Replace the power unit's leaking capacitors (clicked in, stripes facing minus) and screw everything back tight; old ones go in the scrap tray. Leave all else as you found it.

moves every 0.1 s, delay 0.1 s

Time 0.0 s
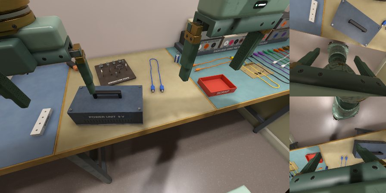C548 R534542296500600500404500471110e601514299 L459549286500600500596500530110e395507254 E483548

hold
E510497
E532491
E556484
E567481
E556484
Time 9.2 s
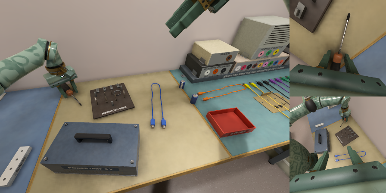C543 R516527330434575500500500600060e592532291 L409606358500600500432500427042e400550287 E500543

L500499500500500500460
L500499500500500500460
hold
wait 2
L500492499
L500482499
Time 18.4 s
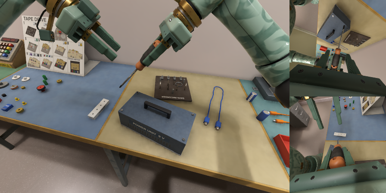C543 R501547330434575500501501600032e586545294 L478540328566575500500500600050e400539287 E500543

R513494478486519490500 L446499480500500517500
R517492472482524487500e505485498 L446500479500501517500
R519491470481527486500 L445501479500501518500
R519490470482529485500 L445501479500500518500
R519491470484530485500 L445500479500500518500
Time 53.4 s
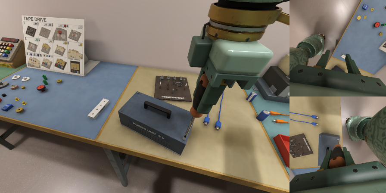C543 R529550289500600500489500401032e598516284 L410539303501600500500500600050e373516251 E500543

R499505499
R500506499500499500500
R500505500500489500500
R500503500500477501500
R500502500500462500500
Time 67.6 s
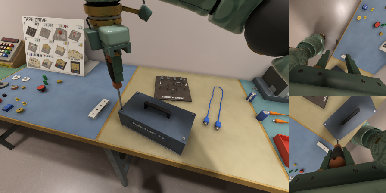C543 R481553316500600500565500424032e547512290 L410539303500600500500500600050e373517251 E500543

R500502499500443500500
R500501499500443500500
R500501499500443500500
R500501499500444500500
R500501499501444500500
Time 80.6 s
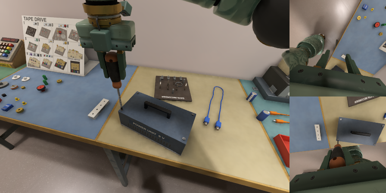C543 R481552316500600500600500495032e547508289 L410539303501600500500500600050e373516251 E500543

R500501499501444500500
R500501499500444500500
R500501499500443500500
R500501499500443500500
R501501499501443500500
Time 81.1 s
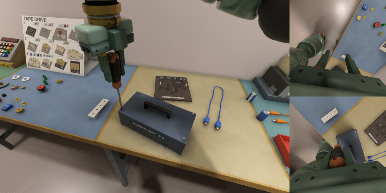C543 R481552316500600500557500582032e547506287 L410539303500600500500500600050e373516251 E500543

R501501499501443500500
R501501500500443500500
R500501501500444500500
R500501500500444500500
R500501500500443500500
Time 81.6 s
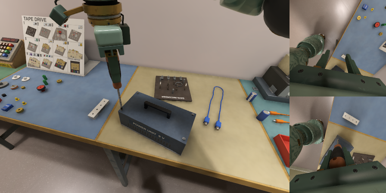C543 R481552316500600500461500592032e547505287 L410539303500600500500500600050e373516251 E500543

R501501500501443500500
R501501500500445500500
R500501500500454500500
R500501500500467500500
R500496500500482500500
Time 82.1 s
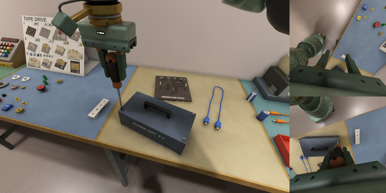C543 R481552316500600500405500531032e547504286 L410539303500600500500500600050e373516251 E500543

R500492499500494500500
R500493499500509500500
R500496499500523500500
R500499499500538500500
R500499499500549500500
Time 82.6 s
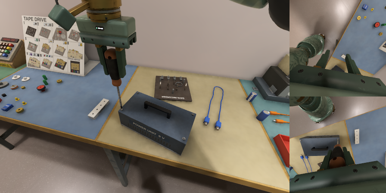C543 R481550316500600500407500538032e547503285 L410539303501600500500500600050e373516251 E500543

R500499499500555500500e502505503
R500499499500556501500
R500500500500556501500
R500500500500556500500
R500499499499556500500
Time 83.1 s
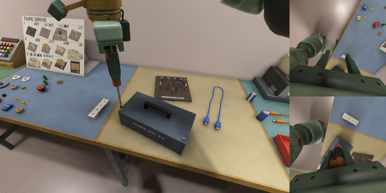C543 R481551316499600500480500598032e547504286 L410539303500600500500500600050e373516251 E500543

R500499499499555500500
R500499500500556500500
R500499500500556500500
R500499499500556500500
R500500499499556500500
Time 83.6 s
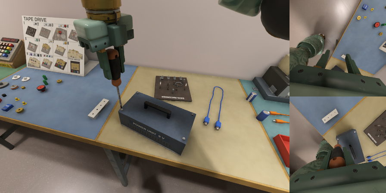C543 R481550316499600500572500569032e547505287 L410539303501600500500500600050e373516251 E500543

R500500500499556500500
R500500500500556500500
R500499500500556500500e499505503
R500499499499556500500
R501499500499556500500
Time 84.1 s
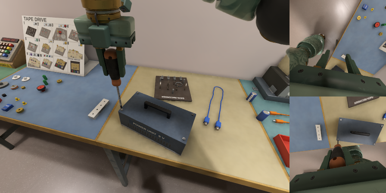C543 R481550316499600500597501475032e547507288 L410539303501600500500500600050e373516251 E500543

R501499500499556500500
R501499499500556500500
R501500499500556499500
R501499499499555500500
R500499500499554500500
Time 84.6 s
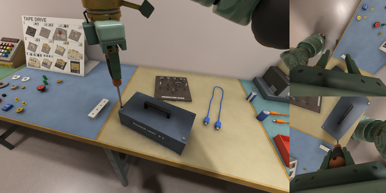C543 R481550316500600500531500405032e547508289 L410539303501600500500500600050e373516251 E500543

R500500500500545500500e500507503
R500500499500533500500
R501499499500517500500
R501499499500506500500
hold
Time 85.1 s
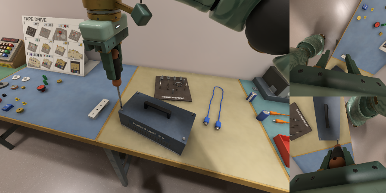C543 R481550316500600500472500404032e547511290 L410539303501600500500500600050e373516251 E500543

hold
R500501499500500500500
R500502499
R500505499
R500506500500498500500
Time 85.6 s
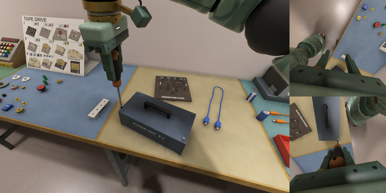C543 R481551316500600500471500404032e547511290 L410539303501600500500500600050e373517251 E500543

R500504500500489500500
R500502500500477500500
R500502499500462500500
R500502499500450500500
R500502499501445500500
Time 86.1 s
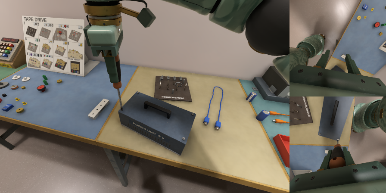C543 R481553316500600500502500400032e548511290 L410539303500600500500500600050e373517251 E500543

R500502499501444500500
R499502500500443500500
R499502500500443500500
R499502499501443500500
R500502499501443500500
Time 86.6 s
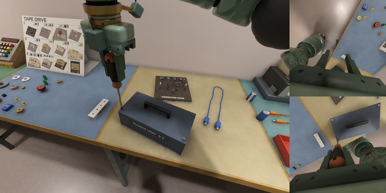C543 R481552316500600500590500456032e547508289 L410539303500600500500500600050e373517251 E500543

R500502499501443500500
R500502499500443500500
R500502499500443500500
R500502499500444500500
R500502499501444500500
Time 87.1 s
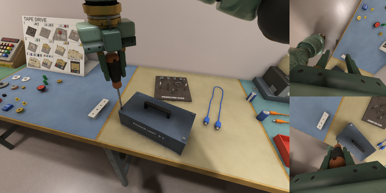C543 R481552316500600500590500544032e547506288 L410539303500600500500500600050e373517251 E500543

R500501499500443500500
R500502500500443500500
R500502500500443500500
R500501499500443501500
R500501499500443501500
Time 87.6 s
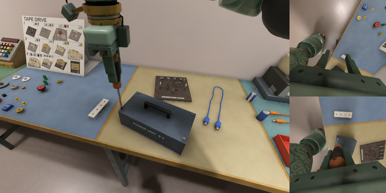C543 R481552316500600500500500600032e547505287 L410539303500600500500500600050e373517251 E500543

R500501500500443500500
R500501500500443500500
R500501500501443500500
R500501500501445501500
R500501500500455501500
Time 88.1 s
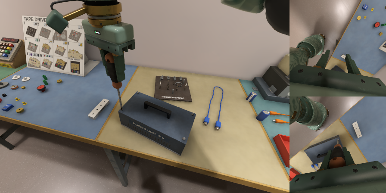C543 R481552316500600500415500553032e547504286 L410539303500600500500500600050e373517251 E500543

R500501500500467500500
R500496499500481500500
R500492499500494500500
R500492499500510500500
R500496499500524500500
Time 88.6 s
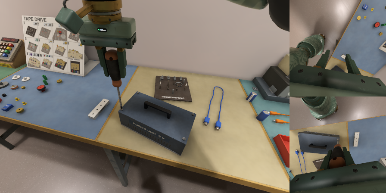C543 R481551316500600500401500516032e547503285 L410539303501600500500500600050e373516251 E500543

R500499499500538500500
R500500499500549500500e500504503
R500500499500554500500
R500499499500556500500
R500499499500556500500
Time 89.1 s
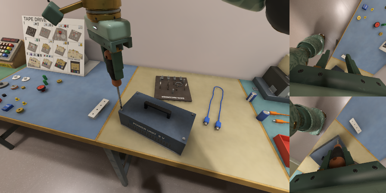C543 R481550316500600500435500576032e547503286 L410539303501600500500500600050e373516251 E500543

R500499500500556500500
R500500500500555501500
R500500499500556501500
R500499499499556500500
R500499500499556500500
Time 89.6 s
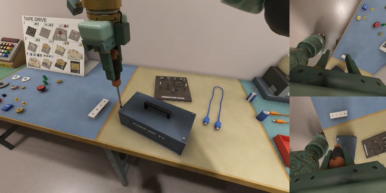C543 R481550316499600500539500592032e547504286 L410539303500600500500500600050e373517251 E500543

R499499500500556500500
R500499500500556500500e500505503
R500499499500556500500
R501500500499556500500
R500500500499556500500
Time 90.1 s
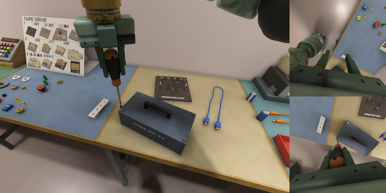C543 R481550316499600500599501515032e547506287 L410539303501600500500500600050e373517251 E500543

R500499500499556500500
R500499499500556500500
R501499499500556499500
R501500499499556500500
R501500499499555500500
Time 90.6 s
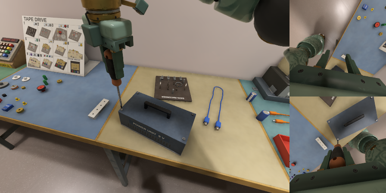C543 R481550316500600500565500424032e547507288 L410539303501600500500500600050e373517251 E500543

R501499500500555500500
R501499500500554500500e499507504
R500499499499545500500
R500500499499533500500
R500499499500518500500
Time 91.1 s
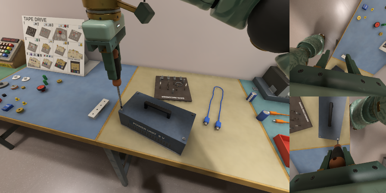C543 R481550316500600500487500401032e547510289 L410539303501600500500500600050e373517251 E500543

hold
R501499499500501500500
hold
hold
R500501500
R500503500
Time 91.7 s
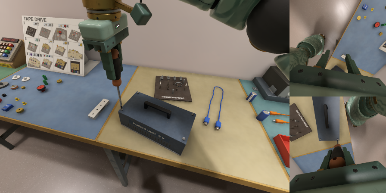C543 R481550316500600500471500404032e547510290 L410539303501600500500500600050e373516251 E500543

R500505499
R500506499500498500500
R500504500500489500500
R501502500500477500500
R500502499501462500500
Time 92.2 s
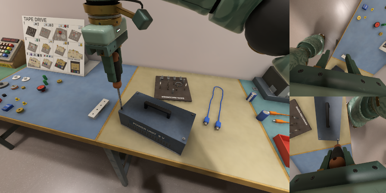C543 R481552316500600500481500402032e547511290 L410539303500600500500500600050e373517251 E500543

R500502499501450500500
R500502500501445500500
R500502500500444500500
R499502500500443500500
R499502499501443500500
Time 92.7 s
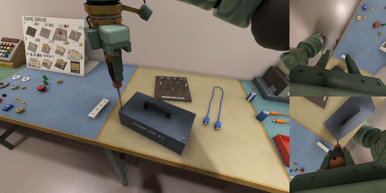C543 R481552316499600500557500418032e548509289 L410539303500600500500500600050e373517251 E500543

R499502499501443500500
R500502499501443500500
R500502500500444500500
R500502500500444500500
R500502499501443500500
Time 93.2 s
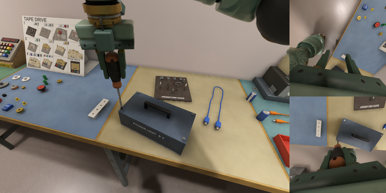C543 R481552316500600499599500515032e547507288 L410539303500600500500500600050e373517251 E500543

R500502499501443500500
R500502499501443500500
R500502500500443500500
R500502500500443500500
R500502500500444500500
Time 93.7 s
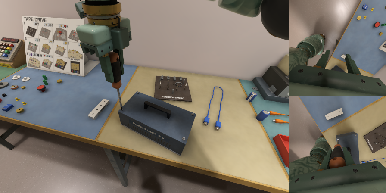C543 R481552316500600500539500592032e547505287 L410539303500600500500500600050e373517251 E500543

R500502499501443501500
R500502499501443501500
R500501500500443500500
R500501500500443500500
R500501500500443500500
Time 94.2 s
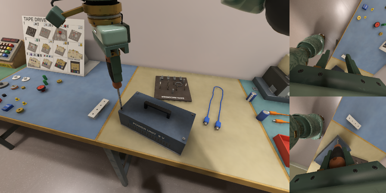C543 R481552316500600500443500582032e547504286 L410539303500600500500500600050e373517251 E500543

R500501500500445500500
R500502500500455500500
R500501500500467500500
R500496499500482501500
R500492499500495500500
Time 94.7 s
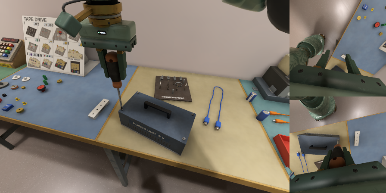C543 R481552316500600500402500518032e547503286 L410539303501600500500500600050e373516251 E500543

R500492499500509500500
R500496499500523500500
R500499499500538500500
R500500500500549500500
R500500499500554500500e500504503
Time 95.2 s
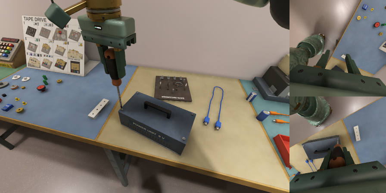C543 R481550316500600500416500554032e547502285 L410539303500600500500500600050e373516251 E500543

R500499499500556500500
R500499499500556500500
R500499499500556501500
R500499499500556501500
R500499500499556500500
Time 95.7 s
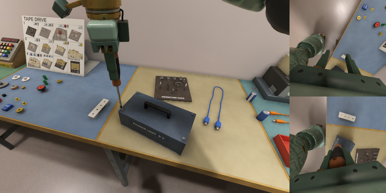C543 R481550316499600500500500600032e547504286 L410539303501600500500500600050e373517251 E500543

R500500500499556500500
R499500500500556500500
R500499499500556500500
R500499499499555500500
R500499500499555500500e498505503
